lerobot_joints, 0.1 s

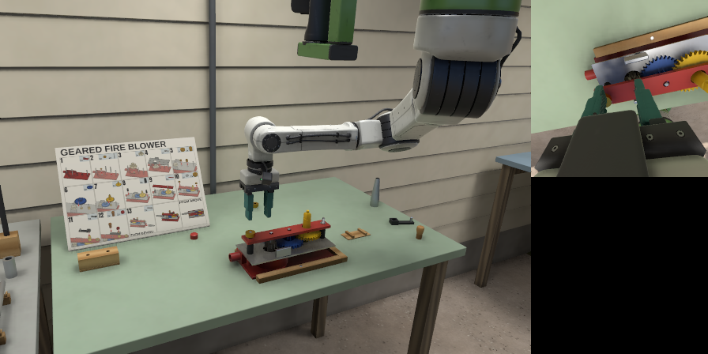R joints 37 66 -102 114 63 -90 82, 773 135 141, 0 0 -100, -5 -100 0, 44. Torso joints 564. Base. Camera -155 572 609, 85 -41 -33, -43 -90 4
{"j1.pos": 36.9, "j2.pos": 65.5, "j3.pos": -102.1, "j4.pos": 114.1, "j5.pos": 63.0, "j6.pos": -89.6, "j7.pos": 82.5, "grip.pos": 47, "t1.pos": 564.1, "forward.pos": 0.0, "left.pos": 0.0, "turn_left.pos": 0.0}

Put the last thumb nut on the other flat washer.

{"j1.pos": 37.5, "j2.pos": 65.9, "j3.pos": -101.8, "j4.pos": 113.2, "j5.pos": 63.4, "j6.pos": -89.5, "j7.pos": 81.0, "grip.pos": 47, "t1.pos": 564.0, "forward.pos": 0.0, "left.pos": 0.0, "turn_left.pos": 0.0}
